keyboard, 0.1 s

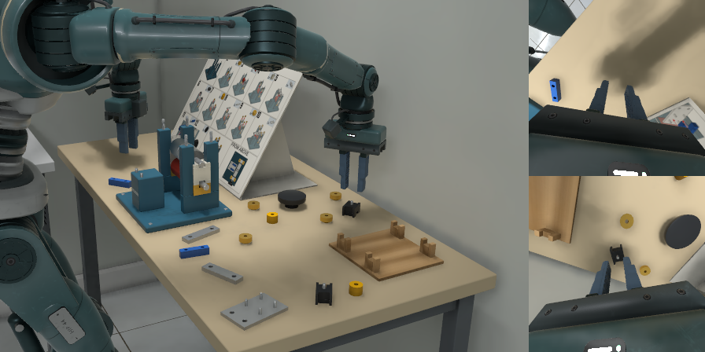R 181 510 1315, 1 100 0, -90 1 44, 24. L -312 527 1589, 0 100 0, 38 1 93, 30. Base. Camera 576, 0 35 94, 100 -1 0

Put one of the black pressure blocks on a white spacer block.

R> f9 w1
